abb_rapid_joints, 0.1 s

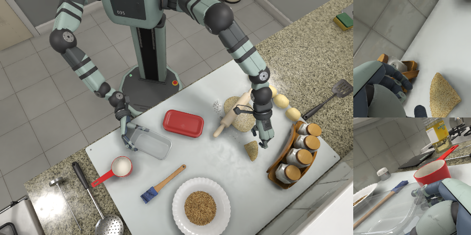R joints 90 -2 42 70 -23 40 20, 631 155 935, 31 93 -18, 95 -32 0, 78, tips 13 -6 104, 17 87 105, 4 81 106, -10 81 103. L joints 123 27 -44 69 -26 -4 10, 557 613 964, 11 6 -99, -85 -52 -12, 16, tips 14 -19 90, 14 -60 91, 5 -36 62, -9 -34 55. Torso joints 725. Camera 862 316 1781, -38 -4 -92, -17 98 3
T_ROB_R: MoveAbsJ [89.6,-2.4,41.9,69.8,-22.6,39.8,19.9], vmax, fine, tool0;
T_ROB_R: g_MoveTo 77.6;
T_ROB_R: Set_thumb [12.6,-6.1,104.4];
T_ROB_R: Set_index [17.2,87.1,104.8];
T_ROB_R: Set_middle [4.0,81.1,106.1];
T_ROB_R: Set_ring [-10.2,80.5,102.8];
T_ROB_L: MoveAbsJ [123.1,27.1,-43.6,68.9,-26.3,-3.7,9.5], vmax, fine, tool0;
T_ROB_L: g_MoveTo 16.3;
T_ROB_L: Set_thumb [13.6,-19.2,90.4];
T_ROB_L: Set_index [14.1,-59.9,91.1];
T_ROB_L: Set_middle [4.8,-36.3,62.0];
T_ROB_L: Set_ring [-8.7,-33.8,55.3];
Set_torso [724.8];

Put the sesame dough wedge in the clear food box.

T_ROB_R: MoveAbsJ [89.5,-2.5,41.7,69.8,-22.8,39.8,19.8], vmax, fine, tool0;
T_ROB_R: g_MoveTo 62.5;
T_ROB_R: Set_thumb [8.6,10.2,106.5];
T_ROB_R: Set_index [17.4,82.1,105.9];
T_ROB_R: Set_middle [4.2,75.9,105.9];
T_ROB_R: Set_ring [-10.2,77.4,103.0];
T_ROB_L: MoveAbsJ [118.7,27.8,-40.7,64.4,-25.3,-8.2,11.8], vmax, fine, tool0;
T_ROB_L: Set_thumb [13.6,-19.1,90.4];
T_ROB_L: Set_index [14.1,-60.0,91.1];
T_ROB_L: Set_middle [4.8,-36.4,62.2];
T_ROB_L: Set_ring [-8.8,-33.8,55.4];
